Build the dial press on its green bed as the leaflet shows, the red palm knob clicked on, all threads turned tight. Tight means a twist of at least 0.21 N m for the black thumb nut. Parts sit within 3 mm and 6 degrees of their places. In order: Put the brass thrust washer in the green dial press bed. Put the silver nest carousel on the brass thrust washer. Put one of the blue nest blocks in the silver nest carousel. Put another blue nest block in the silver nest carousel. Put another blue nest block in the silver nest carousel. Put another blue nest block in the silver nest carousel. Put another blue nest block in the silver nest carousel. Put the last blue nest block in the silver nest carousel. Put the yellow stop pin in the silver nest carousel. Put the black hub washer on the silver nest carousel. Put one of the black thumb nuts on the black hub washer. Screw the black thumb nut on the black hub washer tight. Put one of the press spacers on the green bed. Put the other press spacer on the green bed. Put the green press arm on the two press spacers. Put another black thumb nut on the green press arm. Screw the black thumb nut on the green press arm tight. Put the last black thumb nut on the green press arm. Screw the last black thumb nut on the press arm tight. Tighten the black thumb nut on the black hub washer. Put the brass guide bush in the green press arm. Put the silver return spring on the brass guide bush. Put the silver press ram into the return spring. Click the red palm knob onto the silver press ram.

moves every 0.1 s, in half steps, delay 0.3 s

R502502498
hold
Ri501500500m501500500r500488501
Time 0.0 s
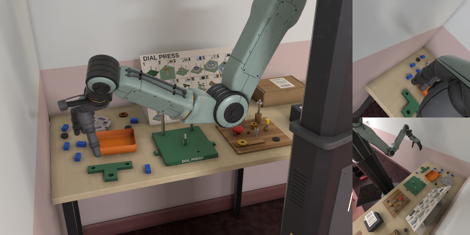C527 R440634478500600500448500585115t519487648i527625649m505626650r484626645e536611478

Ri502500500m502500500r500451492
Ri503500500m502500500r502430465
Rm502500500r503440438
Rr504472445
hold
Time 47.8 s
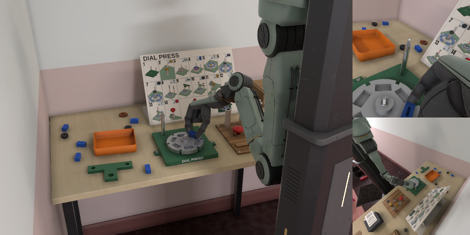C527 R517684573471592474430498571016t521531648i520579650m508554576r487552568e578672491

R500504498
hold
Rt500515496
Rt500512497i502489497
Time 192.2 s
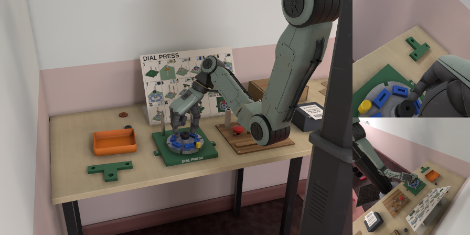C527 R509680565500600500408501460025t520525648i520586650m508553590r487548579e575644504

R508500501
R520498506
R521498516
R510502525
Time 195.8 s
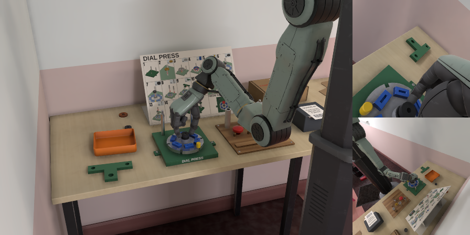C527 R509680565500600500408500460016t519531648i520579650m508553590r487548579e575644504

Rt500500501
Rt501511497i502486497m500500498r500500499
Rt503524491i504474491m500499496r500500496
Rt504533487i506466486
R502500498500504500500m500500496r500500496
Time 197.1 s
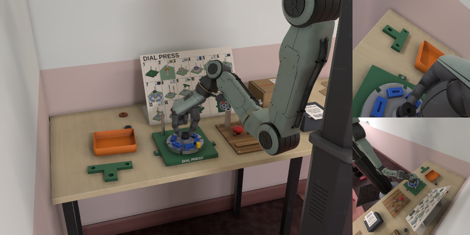C527 R509680565500600499400500493009t518536648i521576649m508552581r487549572e580646494

R500500500500554500500m500501498r499502499
R502498500500554500500
R502498500502554500500
R502500500502554500500t511533487m500501500r500500499
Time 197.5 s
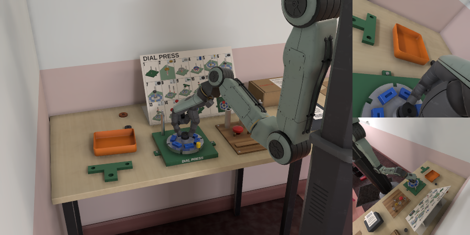C527 R508680564500600500408500539009t516536648i521576649m508553577r487550569e585647484

R504498500502556500500
R504498500502552500500t515533487
R504498500500538498500
R506498501500526498500
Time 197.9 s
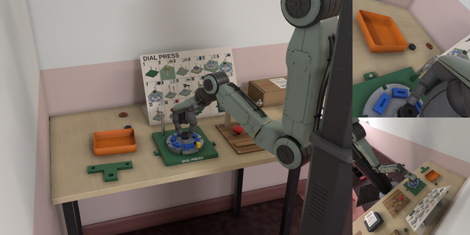C527 R508680564500600499428500569009t513536648i521575649m508553576r486552568e588647479

R502500498500494500500t518534487i505470487
hold
Rt520535487i505471488
R504500498500502500500
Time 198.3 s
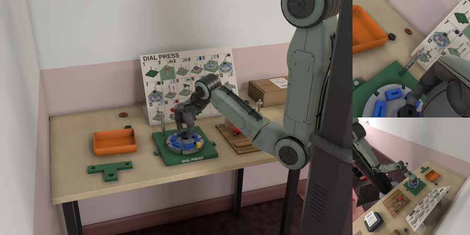C527 R508680565499600500455500589010t510535647i522574649m508554576r486552567e589647479

hold
Rt513525492i502479492
Rt503507499i499494498
Rt499499500i499500500
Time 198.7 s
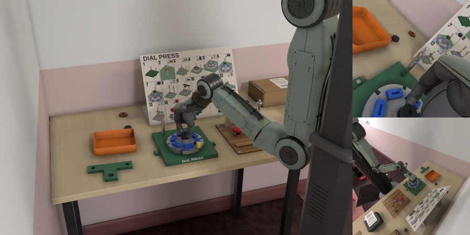C527 R508680565499600500449500586010t513535648i523574649m508554576r486552567e589647479

Ri499500500
Rt501499500i500501500
hold
R502500496t501497500i499503500
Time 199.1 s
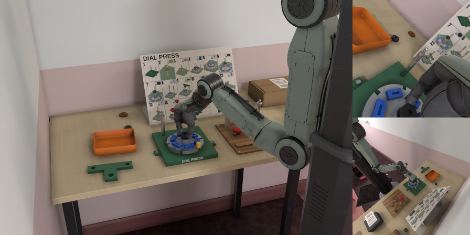C527 R508680565499600500449500586011t512534648i523575650m508554576r486552567e589647479

Rt504493500i498507500m500499504r500498504
Rt506494500i497509499m500498508r501497507
Rt506497501i498506500m500498509r501497508
R502500498t504501500i499501500m500499508r500499507
R502492498t502501501m500500506r500500506
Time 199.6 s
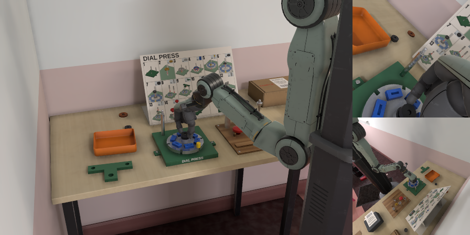C527 R508679565499600500449500586018t512530648i521580650m508554577r486551568e589647479

R500484496t501501500m500500503
R500484496m500501502
R500488498
R500494498
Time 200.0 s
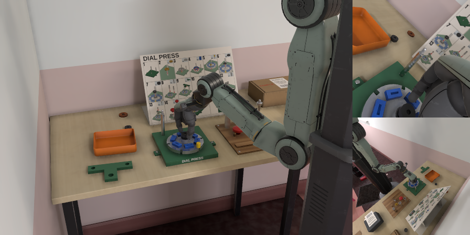C527 R508679565499600500449500586022t518527648i520585650m508552587r487548577e589647479

hold
hold
hold
Rt500495501i501507502m499500506
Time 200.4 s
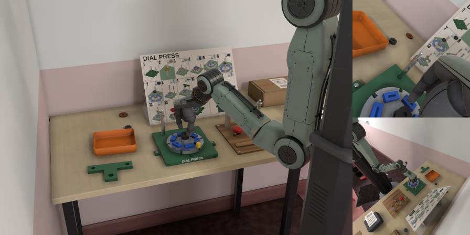C527 R508676564499600500449500586021t519528648i520585650m508552589r487549579e588647480

Rt500482503i502517503m498507529
Rt500469501i505528501m498535552
Rt501466498i507532498m499562551
Rt501476496i507524496m501558529
Ri506512497m503541507
Ri504504499m502519500
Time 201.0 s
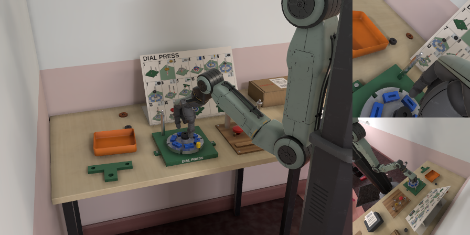C527 R508676564499600500449500586051t519511651i522602653m506560621r487549579e588647480

Ri502501500
hold
Rt500502501i500498501m500499500
R507500495t500509501i500493501m500495500
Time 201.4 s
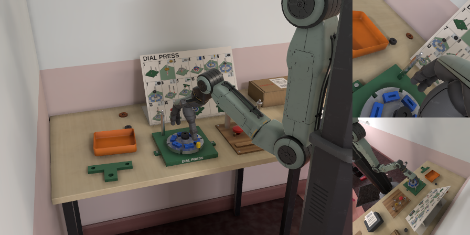C527 R508676564499600500449500586115t520487647i530625649m508623650r487549579e588647480

R515500491t500512501i500489501m500492500
R529498494t500513500i500488500m500490500
R542494500t500511500i500490500m500490500
R553490509t500511500i500490500m500489500
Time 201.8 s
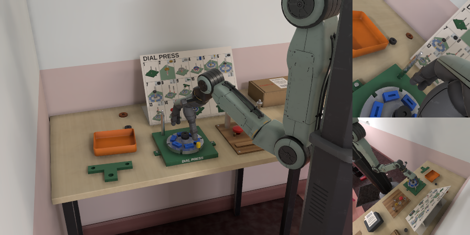C527 R509675564499600500449500586110t520493649i531620650m508623650r487549579e588647479

R563486516t500511500i500490500m500489500
R568486524t500511500i500489500m500489500
R570484530t500511500i500489500m500489500
R571484534500500498500t500511500i500489500m500489500
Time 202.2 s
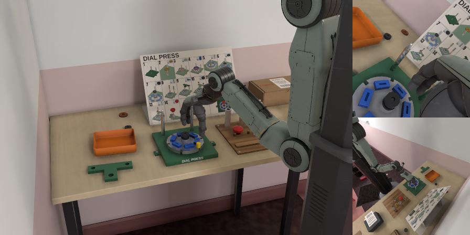C527 R519673565499600500449500586081t520507649i531606650m508609650r487549579e591647475

R569484536t500509500i500489500m500489500
R569486538t500509500i500489500m500489500
R567486542502500498500t500508500i500495500m500489500
R564486544t500502500i500496500m500495500
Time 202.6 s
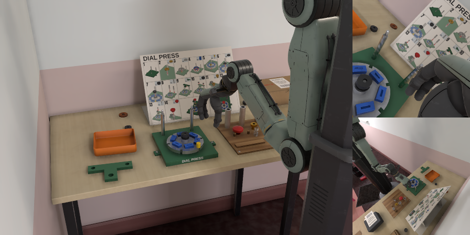C527 R534669572499600500449500586054t520521649i531592650m508595650r487549579e590647473

R564486546500500498500t500502500i500498500m500496500
R564486548t500502499i500496499
R562488550t501515497i499491498m500492498r500500498
R556490551t500501500i501500500m500499500r500500501
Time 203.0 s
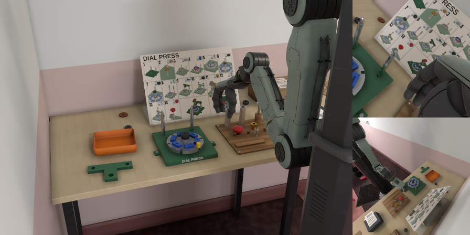C527 R549666582499600500449499586037t520528649i531584650m508584650r487549579e587647478

R552492551t500507499i500497500m500496499r500500499
R544494546t499493502i501505501m500504501r500500501
R536496541
R525500536
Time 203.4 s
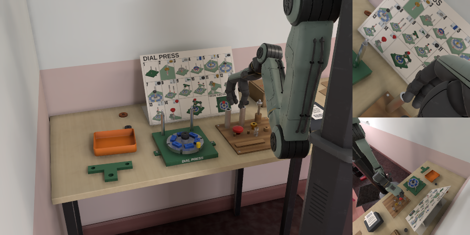C527 R562663593499600500449500586026t520535647i531579649m508580649r487548579e586647489

R517504532i500501500
R508506525
R503506516
R499504508
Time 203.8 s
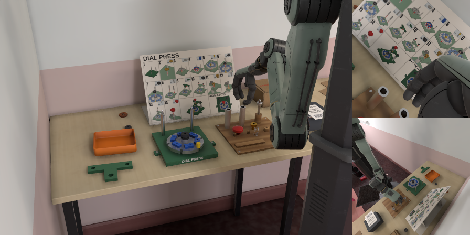C527 R569662603499600500449500586034t519530649i531583650m508583650r487548579e587645499

R500504500
hold
hold
R502504498
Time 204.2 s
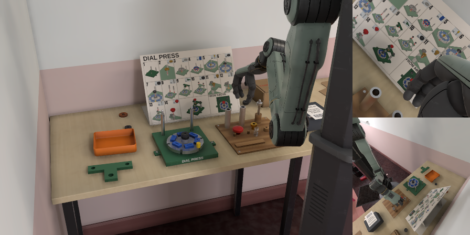C527 R569663607500600500449500586034t519529649i531583650m508583650r487549579e588645503

R502518498500498500500
R502534498
R502548500
R502554498
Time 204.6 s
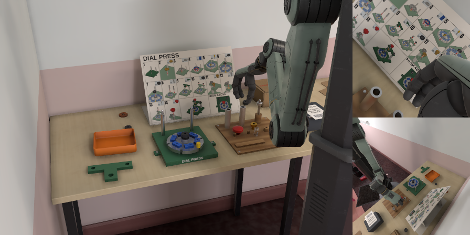C527 R569664606500600500449500586034t519529649i531583650m508583650r487549579e588645502

R500544496
R500530498
R502514498
hold
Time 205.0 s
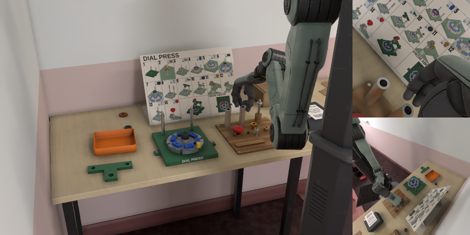C527 R569674606500600500448500585034t519529649i531583650m508583650r487549579e588645499

hold
R502502498t500503500i500499500m500499500
Rt500507500i500495500m500495500
hold
Rt500506500i500495500m500495500
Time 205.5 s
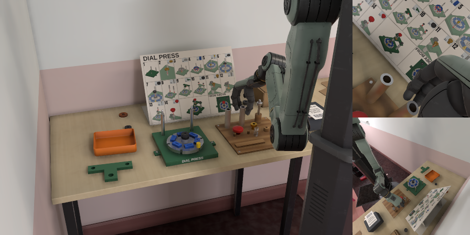C527 R569677607500600500448500585034t519529649i531583650m508583650r487549579e587646498

Rt500505500i500495500m500495500
Rt500505500i500495500m500495500
Rt500505500i500495500m500495500
Rt500500499i499500500m500495500
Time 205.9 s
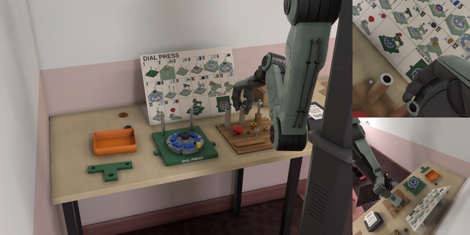C527 R569677607500600500448500585021t519537649i531577650m508577650r487549579e587646498

Rt501505498i499498499m500498499
Rt501513496i499495498m500496498r500500497
R502500498t501515496i499494498r500500496
R502486498
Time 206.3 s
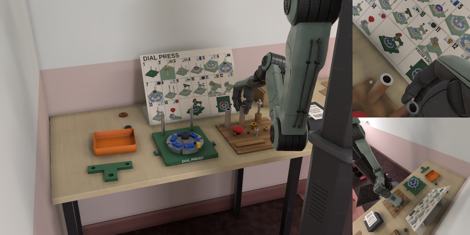C527 R569677607500600500448500585016t519538649i531574650m508573650r487549579e587646498

R500468498i499494498m500495497r500500497
R496446498500494500500i499493498m500494497r500500497
R490428501500488500500r500500497
R469418505500486500500t501515496i499492498r500501497
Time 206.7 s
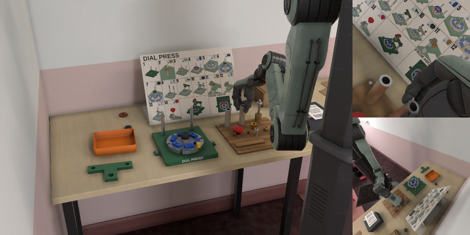C527 R569675607500600500448500585014t520541648i531574650m508573650r487549576e587646498

R447416507500486500500t501516495m499493497r500501497
R431424508500484500500t501517494i498491497m499492497r500501497
R419436505500484500500r500501497
R412446496500484502500t501516495
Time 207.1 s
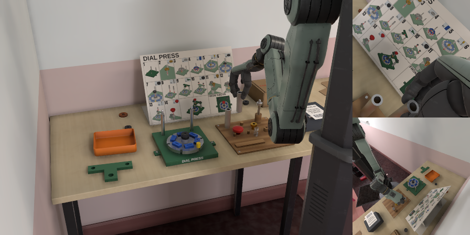C527 R564659608500600500441500581013t520541649i531573650m508573649r487549572e587644506

R409454486500484502500
R408462474500484502500r499501499
R409472460500484500500
R418480453500484500500
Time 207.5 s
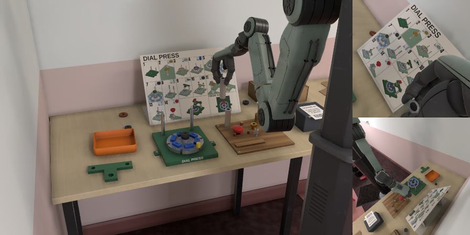C527 R545645608500600501432500573012t519542648i531573650m507573649r487550568e582640517

R430488448498486502500
R446496453498490502500
R459504460500492502500
R474508472500494502500
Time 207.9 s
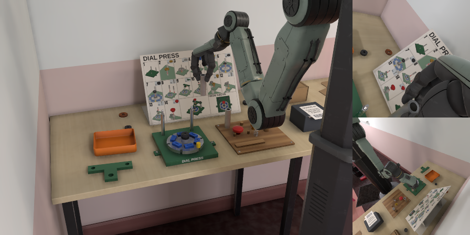C527 R526639600501600501423500564013t519541648i531573650m507573649r486551568e575639520

R486510481500494502500
R495508490
R500504496
hold
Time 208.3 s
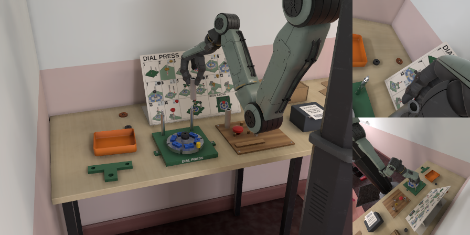C527 R517640593501600500420500560013t519541648i531573650m507573649r486551568e572640517

hold
R502512498500500502500
R502526498500500504500
R504536496
R504536496
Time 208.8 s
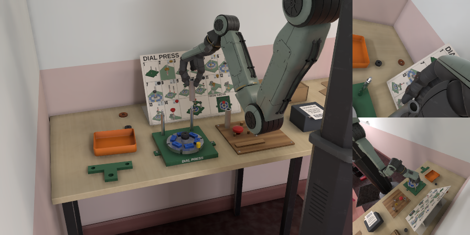C527 R517640592500600500419500559013t519541648i531573650m507573649r486551568e572640516

R502530498
R500522498
R500514498500500502500
R502508496
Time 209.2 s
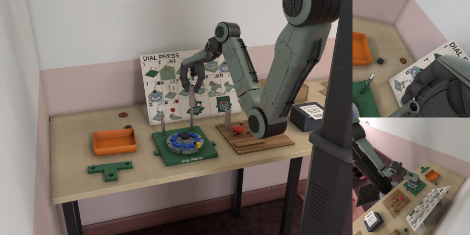C527 R517647592498600500419499559013t519541648i531573650m507573649r486551568e574642511

R502506498t500516495
R502508498
hold
hold
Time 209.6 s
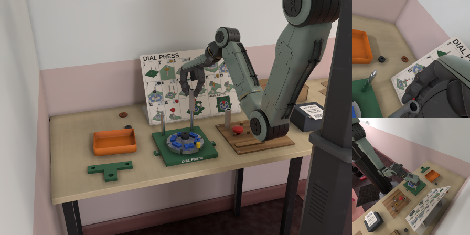C527 R517651592498600500419498559013t519541648i531573650m507573649r486551568e575642509

hold
R500512498
R500526498
R502542496
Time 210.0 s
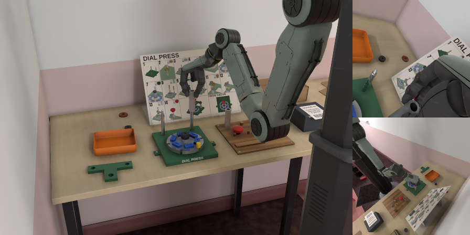C527 R517652592497600500419498559013t519541648i531573650m507573649r486551568e575643509

R502554496
R502560498
R502558498
R502552498
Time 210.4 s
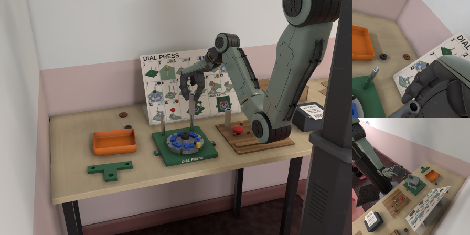C527 R517657592498600500419498559013t519541648i531573650m507573649r486551568e576643506

R502542496
R502530496
R502520498
R502510498
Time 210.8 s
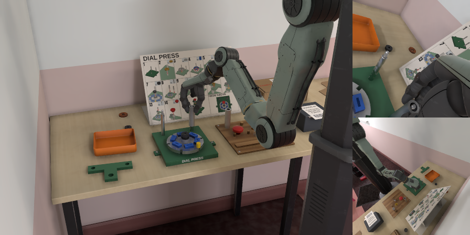C527 R517670592498600499419498559013t519541648i531573650m507573649r486551568e578645501

hold
hold
hold
Rt501512496i499494498m500494497
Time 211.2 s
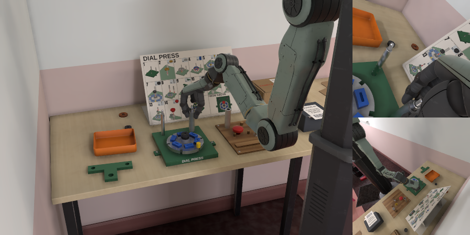C527 R517675592497600500419498559012t519541648i531573650m507573649r486551568e579645499

Rt500504499i500498499m500498499
Rt500499500i500501500m500501500
hold
Rt500499500i500501500m500501500
Rt500499500
Rt500497500i500503500m500503500
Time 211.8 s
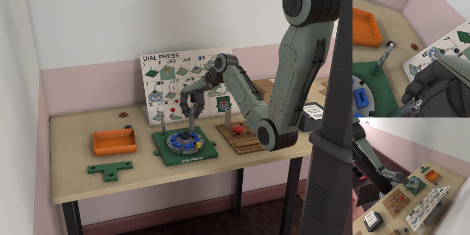C527 R517674592497600500419498559015t519540649i531574650m507575650r486551568e579645499

Rt500496500i499504500m500504500
Rt500497500
Rt500497500i500501500m500501500r500498504
Rt501498500i500499500r501497507
R500488498m501499500r501497508
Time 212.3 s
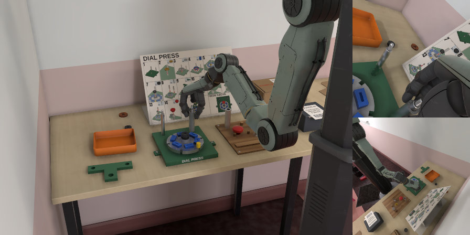C527 R517674592497600500419498559021t518537649i531577650m507578650r486551568e579645499

R500472498r500499507
R502454498r500500505
R504442500
R513444513500500498500
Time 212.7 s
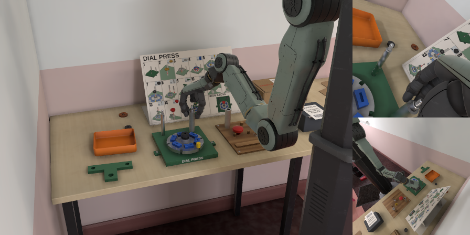C527 R517673592497600500419498559025t519534649i531578650m508579650r487548574e579645500

R527452531r500500501
R546466546
R565480556
R580494547500500498500
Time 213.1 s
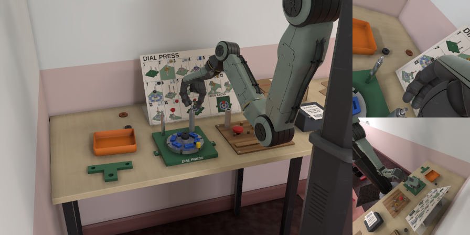C527 R518662593498600500419498559025t519534649i531578650m508578650r487548579e577644505

R590506530
R587516510500502498500
R579520493
R566520484
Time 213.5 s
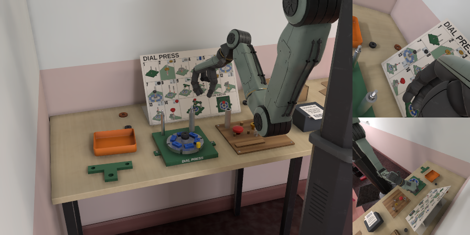C527 R531656604499600500419499558025t519534649i531578650m508578650r487548580e579641514

R552520481500500498500
R535518485
R521516490
R508510495
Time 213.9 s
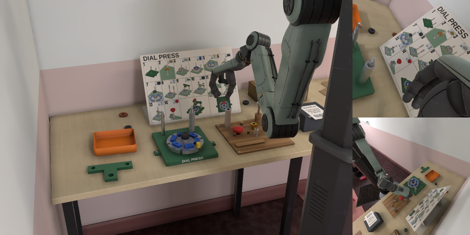C527 R549660604499600500419499559025t519534649i531578650m508578650r487548580e585643510

hold
R502502498
hold
R502504498t500498500i500502500m500502500
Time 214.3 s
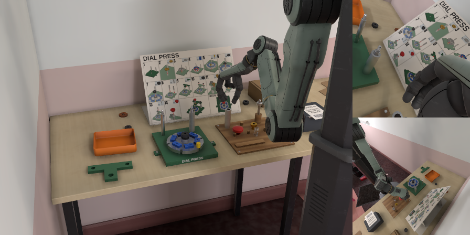C527 R554663602499600500419499559025t519534649i531578650m508578650r487548580e586644507

R502518498t500496500i500505500m500505500
R502536498t500496500
R502548498
R502554498
R502544498
